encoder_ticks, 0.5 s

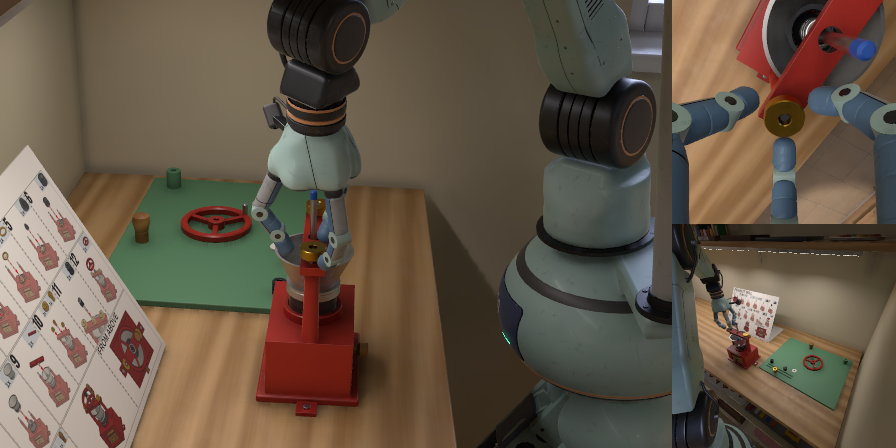R joints -46 18 94 -13 69 -131, 341 315 204, 0 -15 -99, -100 -5 1, 39, tips 0 -28 146, 23 14 147, -24 14 147. Torso joints 269. Base. Camera 312 1267 692, 0 -90 -44, -100 -3 4
1521,2255,3116,1903,2835,555,39,0,-28,146,23,14,147,-24,14,147,269,0,0,2048

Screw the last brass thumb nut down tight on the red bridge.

1521,2255,3115,1904,2835,164,39,0,-28,146,23,14,147,-23,14,147,269,0,0,2048
